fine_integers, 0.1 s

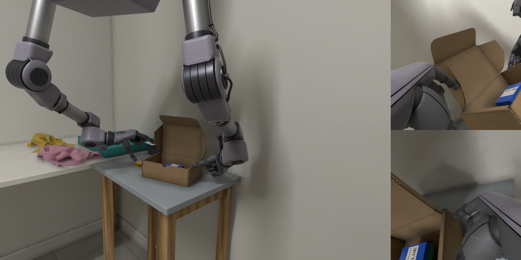R 317 -184 70, 4 90 -44, 92 -20 -33, 62, tips 12 -5 125, 25 101 126, 5 43 74, -11 40 66, -27 37 59. L 311 87 103, 52 -50 -69, -50 48 -72, 67, tips 15 12 123, 25 -96 126, 5 -44 74, -11 -40 66, -27 -38 60. Base. Camera -544 -489 391, 91 36 -19, 37 -93 4
31718,-18351,6951,-17708,-11485,-7679,6211,1214,-511,12465,2543,10077,12595,500,4325,7443,-1127,3984,6643,-2693,3706,5930,31062,8700,10341,-10273,24321,-10356,6690,1490,1200,12273,2500,-9620,12610,500,-4359,7424,-1134,-4038,6557,-2711,-3794,5950,0,0,0

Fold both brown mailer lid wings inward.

29900,-19978,9029,-18068,-11548,-8316,6211,1314,-511,12565,2543,10177,12595,500,4324,7433,-1115,3985,6633,-2689,3709,5974,30798,11806,10540,-11298,23683,-10119,6763,1449,1145,12341,2463,-9667,12641,500,-4360,7434,-1142,-4037,6566,-2747,-3814,5888,-7,-20,-1
